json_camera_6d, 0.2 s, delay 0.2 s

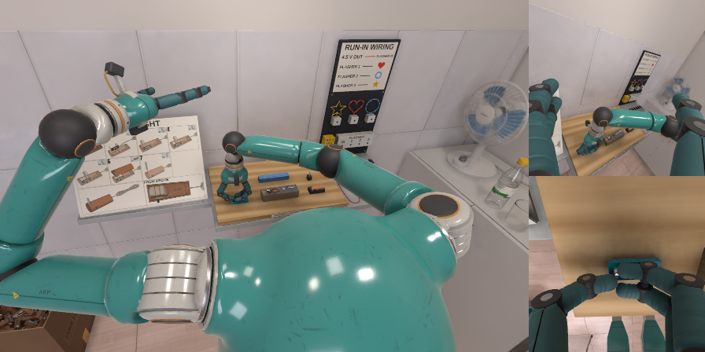R -105 84 1029, -6 79 62, 96 -12 24, 0, tips 0 -8 129, 12 9 131, -12 6 129. L -187 -173 612, 44 -47 77, 88 5 -48, 126, tips 0 75 145, 12 -74 147, -12 -74 147. Base. Camera 731, 5 -79 -61
{"right": {"position": [-0.105, 0.084, 1.029], "rotation": [-0.257, -0.607, 0.752, 0.965, -0.116, 0.236], "gripper": 0.000, "thumb": [0.000, -0.008, 0.129], "index": [0.012, 0.009, 0.131], "middle": [-0.012, 0.006, 0.129]}, "left": {"position": [-0.187, -0.173, 0.612], "rotation": [-0.186, -0.882, -0.434, 0.878, 0.049, -0.476], "gripper": 0.126, "thumb": [0.000, 0.075, 0.145], "index": [0.012, -0.074, 0.147], "middle": [-0.012, -0.074, 0.147]}, "base": [0.000, 0.000, 0.000]}

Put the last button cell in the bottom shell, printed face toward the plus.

{"right": {"position": [-0.102, 0.071, 1.019], "rotation": [-0.257, -0.607, 0.752, 0.965, -0.116, 0.236], "gripper": 0.000, "thumb": [0.000, -0.006, 0.127], "index": [0.012, 0.004, 0.128], "middle": [-0.012, 0.005, 0.129]}, "left": {"position": [-0.187, -0.173, 0.612], "rotation": [-0.185, -0.882, -0.434, 0.878, 0.050, -0.476], "gripper": 0.126, "thumb": [0.000, 0.075, 0.145], "index": [0.012, -0.074, 0.147], "middle": [-0.012, -0.074, 0.147]}, "base": [0.000, 0.000, 0.000]}
